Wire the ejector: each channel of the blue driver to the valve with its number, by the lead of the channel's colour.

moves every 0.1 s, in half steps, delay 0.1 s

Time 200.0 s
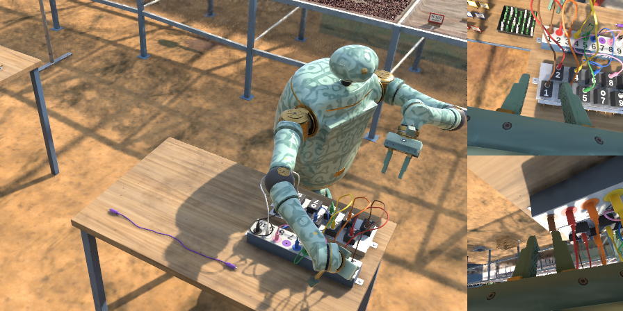C538 R592814517548574547429501571022e539765558 L633772583466574442416504555044e704765655

R504500502497500503500 L507462502
L503482500
hold
L500500500
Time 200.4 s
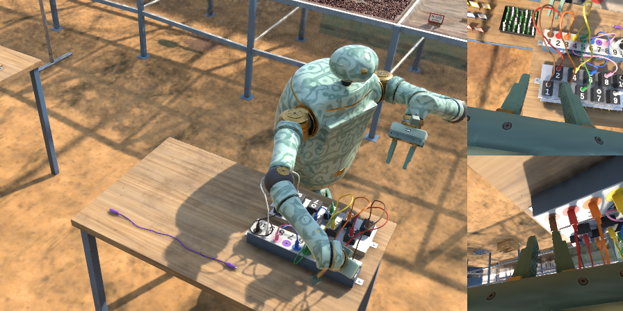C538 R593814517547575546429501571022e539764558 L634765583466575443417505555044e703756655

hold
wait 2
B500499497
B499498490
B497496482
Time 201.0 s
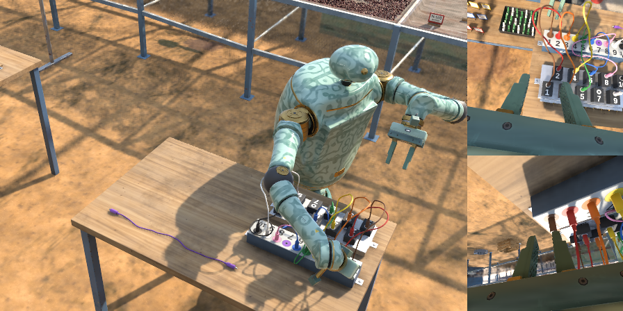C538 R592814517547576546430501571022e538764558 L633765582466575443417505556044e703757654

R497498500 B496494473
L497498503 B496492465
B495491458
B494490452
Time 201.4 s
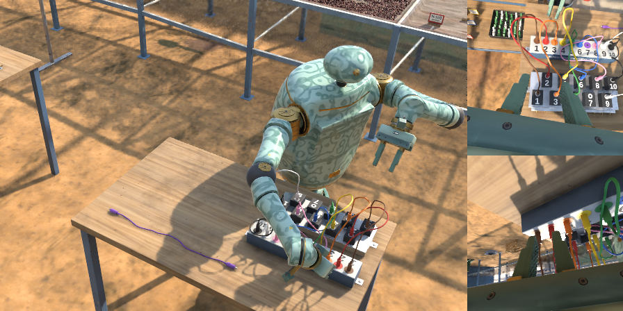C538 R573814517551576541436501577022e525764562 L620765578461575446423505563044e697757645

B493488445
B492487438
B491486434
B490485429
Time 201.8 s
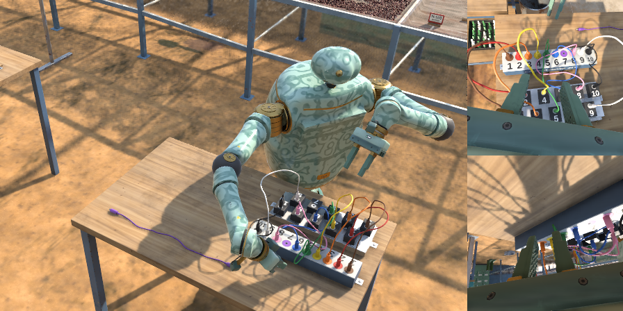C538 R536814521557575532451501587022e499764573 L594765574452575454435505576044e682757627

B490484425
B490483422
B489483420
B489483418
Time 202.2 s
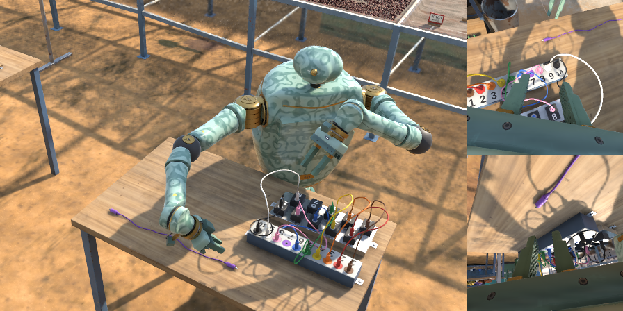C538 R490814537563575518472501596022e466764596 L558765575443575466454505589044e657757607

B489483418
B489483419
B489483420
B490483422
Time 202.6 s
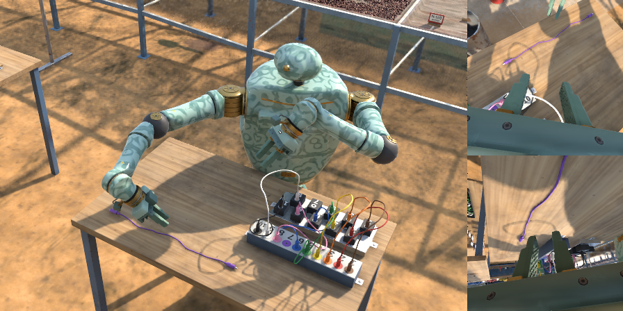C538 R446814566566575501497501600022e437764628 L521765585436575482478505597044e625757592

B490484425
B491485430
B491485434
B492487439
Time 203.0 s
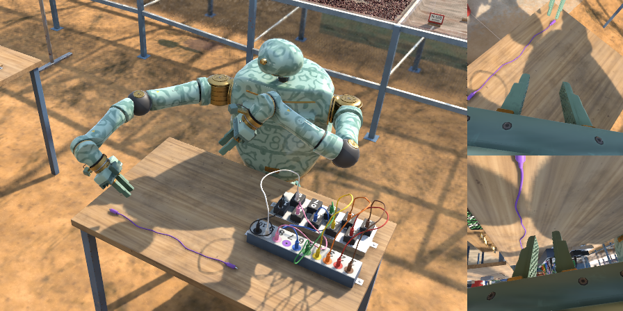C538 R413814600564575487520501598022e419764664 L491765602434575496500505600044e592757585

B493488444
B494489451
B495491458
B496493466
